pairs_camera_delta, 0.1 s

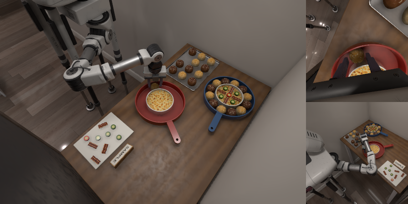R 11 -98 989, 1 55 84, 100 -6 3, 52. Camera 830, 0 -54 -84

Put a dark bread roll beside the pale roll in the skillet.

position x=+11 y=-24 z=-11 rotation rx=+0.0 ry=+1.1 rz=+1.7 grip=+10
